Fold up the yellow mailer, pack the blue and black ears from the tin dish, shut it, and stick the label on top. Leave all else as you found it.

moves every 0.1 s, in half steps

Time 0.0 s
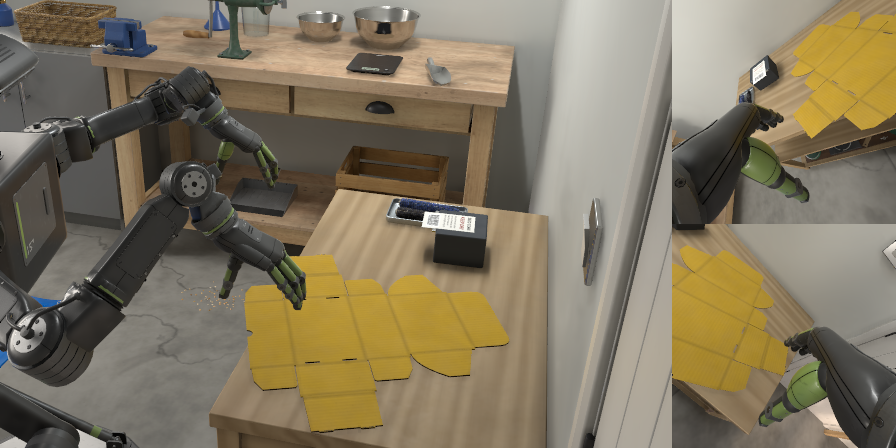C528 R476667511500600500600500499096t515488623i521606624m504606625r487607622l472604602e408662466 L457669620499600500400499502096t515512623i521394624m504394625r487393622l472396602e405650686

R498498500 L498498500
R498492500 L498492500
R498480500e500482500 L498480500e500482500
R498462500e500466500 L498462500e500464500
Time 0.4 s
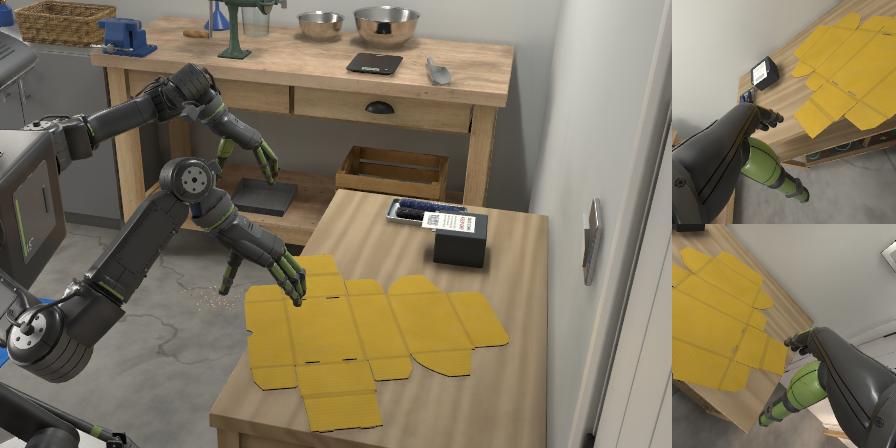C528 R476664511500600500600500499096t515488623i521606624m504606625r487607622l472604602e408660466 L457666620499600500400499502096t515512623i521394624m504394625r487393622l472396602e405648686

R498448500e502454502 L498448500e502454498
R498450500e502456502 L498450500e502458498
R498460500e500464502 L498460500e502464498
R498460500e500464500 L498462500e502464500
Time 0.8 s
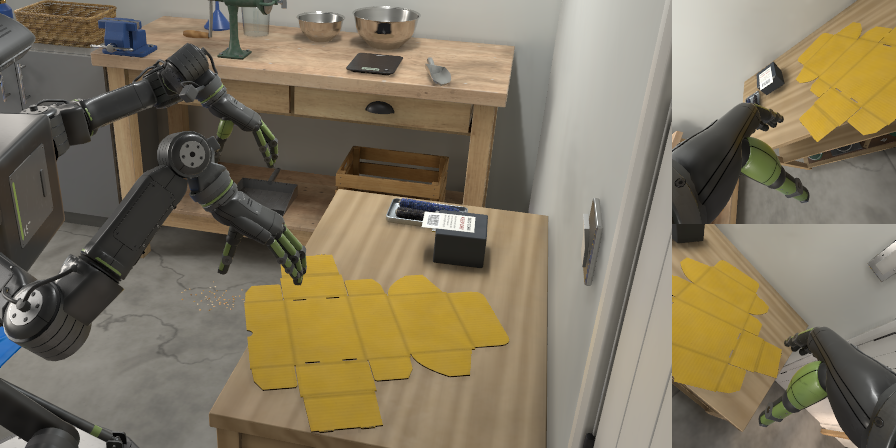C528 R476655511500600500600500499096t515488623i521606624m504606625r487607622l472604602e408651466 L457657620499600500400499502096t515512623i521394624m504394625r487393622l472396602e405639686

R498460500e498460498 L498460498e500460500
R498468500e498466498 L498468500e498464502
R496484499e498482498 L496484501e498480502
hold
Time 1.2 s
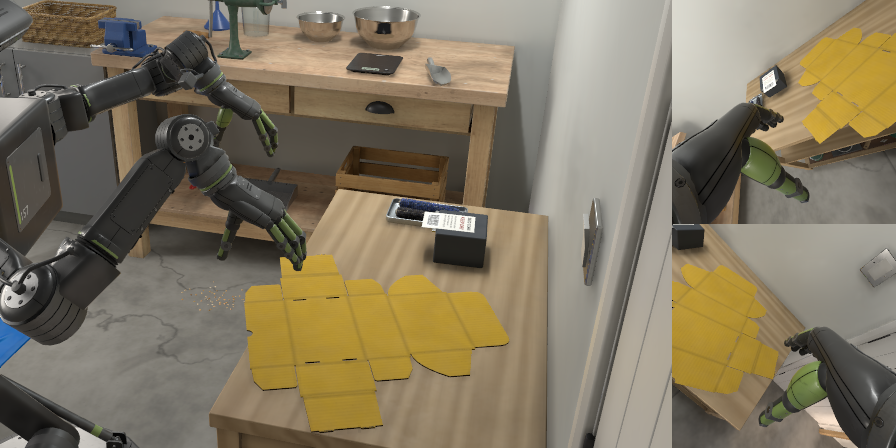C528 R476649511500600500600500499096t515488623i521606624m504606625r487607622l472604602e408644466 L457651620499600500400499502096t515512623i521394624m504394625r487393622l472396602e405632686

hold
hold
hold
hold
B505494504
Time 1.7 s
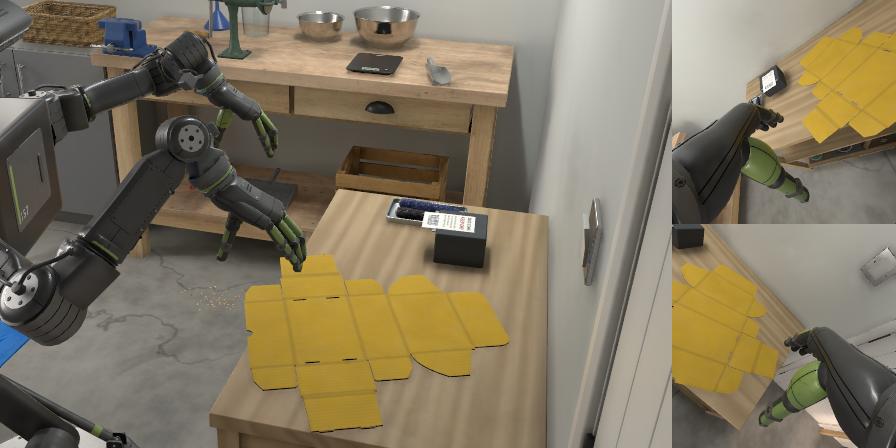C528 R476649511500600500600500499096t515488623i521606624m504606625r487607622l472604602e408644466 L457652620499600500400499502096t515512623i521394624m504394625r487393622l472396602e405632686

B513485510
B523474517
B531465523
B537458528
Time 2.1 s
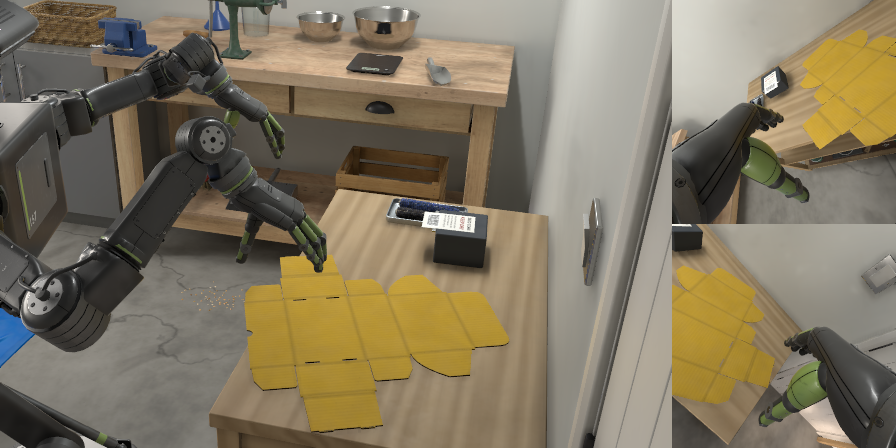C528 R486649508501600500600499503096t515488623i521606624m504606625r487607622l472604602e421644459 L462651616500600499400500498096t515512623i521394624m504394625r487393622l472396602e409632679

B541455530
B542454531
B540456530
B535460527
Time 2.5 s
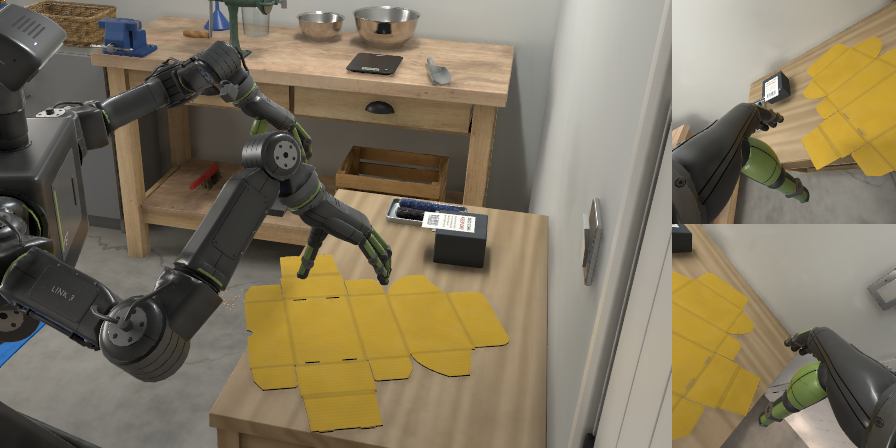C528 R510650501500600500599500512096t515488623i521606624m504606625r487607622l472604602e448644448 L477652607499600500401499489096t515512623i521394624m504394625r487393622l472396602e416632665

B529467522
B521476516
B512487509
hold
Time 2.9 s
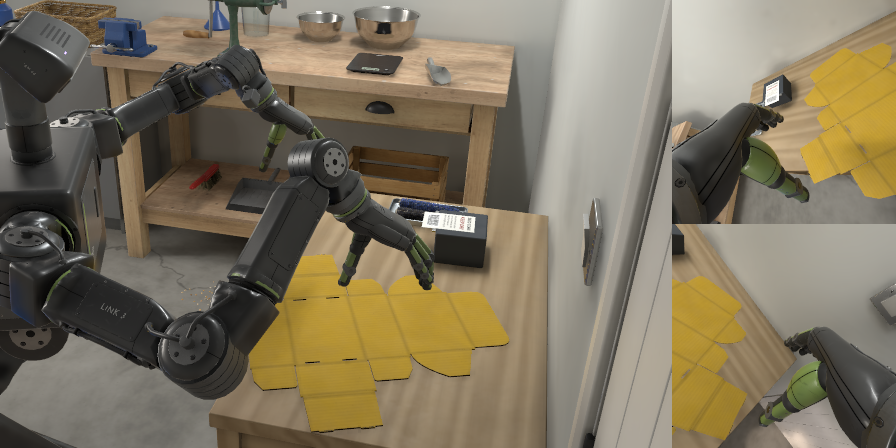C528 R524650499500600501599500517096t515488623i521606624m504606625r487607622l472604602e464644442 L484652602499600500401499484096t515512623i521394624m504394625r487393622l472396602e420632658

R493494507
hold
hold
hold
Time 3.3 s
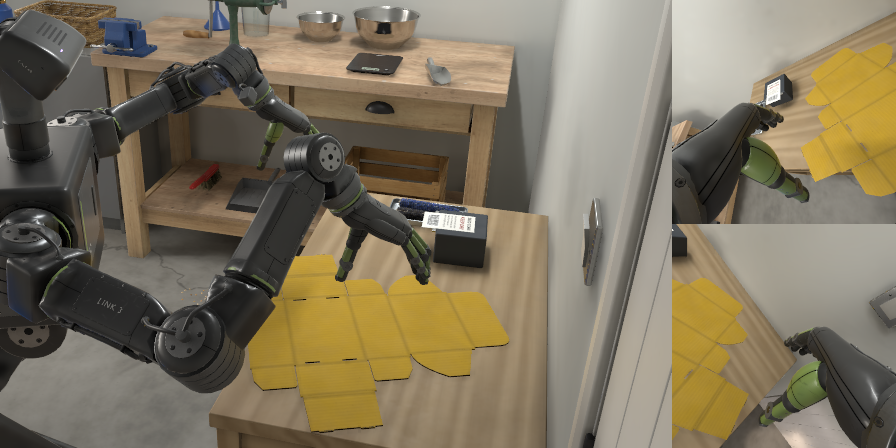C528 R522649500500600500598500517096t515488623i521606624m504606625r487607622l472604602e464644442 L483651603500600500401500484096t515512623i521394624m504394625r487393622l472396602e420632658

hold
hold
hold
hold
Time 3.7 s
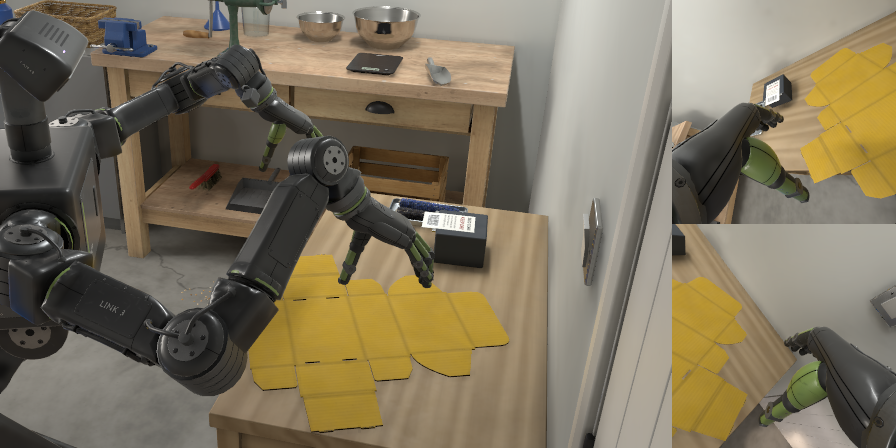C528 R523649500500600500598500517096t515488623i521606624m504606625r487607622l472604602e464644442 L484652603499600500401499484096t515512623i521394624m504394625r487393622l472396602e420632658

hold
hold
Li498500500m500512501r500507501l500501501
Li496500500m500543488r500533498l502518507
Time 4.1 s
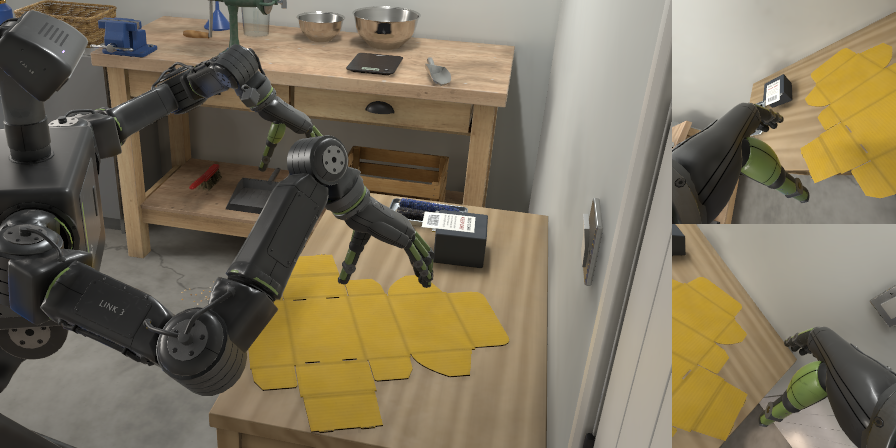C528 R523649500500600500599500517096t515488623i521606624m504606625r487607622l472604602e464644442 L484652603499600500401499484096t515512623i520394624m504402626r488398622l472397603e420632658

Li495500500m501558464r502561474l505549500
Lm502543455r502554453l507562474
Li498500500m502519466r504530452l505543454
Lr502507473l503514462
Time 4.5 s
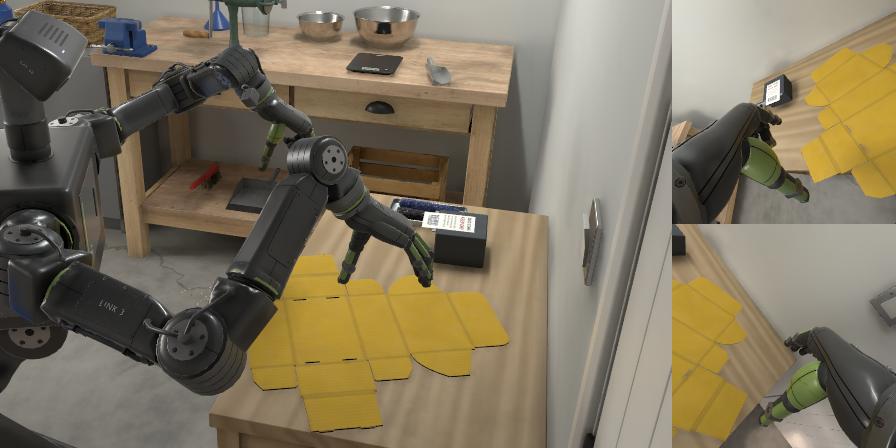C528 R523649500500600500598500517096t515488623i521606624m504606625r487607622l472604602e464644442 L484651603499600500401499484072t515512623i516395624m506455580r490460574l478462572e420632658

Lm500502493r500501492l501500480
Lm500501495r500500495
Rm500499500 Ll501500496
Ri498500500m500488501r500494501l500499500 Lr500500498
